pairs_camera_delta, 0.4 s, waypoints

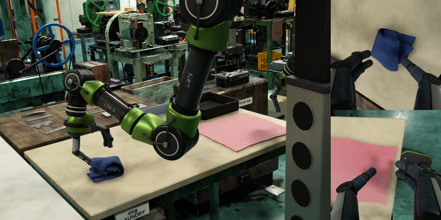R 448 1 1557, 3 94 33, 67 22 -71, 41, tips 0 -30 145, 12 28 146, -12 28 147. L -214 130 1320, 40 77 50, -70 61 -37, 63, tips 0 42 146, 12 -39 147, -12 -36 147. Base. Camera 581, -7 -95 -29

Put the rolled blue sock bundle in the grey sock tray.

R: position x=+1 y=+0 z=+1 rotation rx=+0.0 ry=+0.0 rz=+0.1 grip=+1 thumb thumb_x=+0 thumb_y=-1 thumb_z=+0 index index_x=+0 index_y=+0 index_z=+0 middle middle_x=+0 middle_y=+1 middle_z=+0 | L: position x=+47 y=-34 z=+26 rotation rx=-20.1 ry=-6.6 rz=+27.3 grip=+3 thumb thumb_x=+0 thumb_y=-1 thumb_z=+0 index index_x=+0 index_y=-2 index_z=+0 middle middle_x=+0 middle_y=-6 middle_z=+0 | base forward=+0 left=+0 turn_left=+0.0
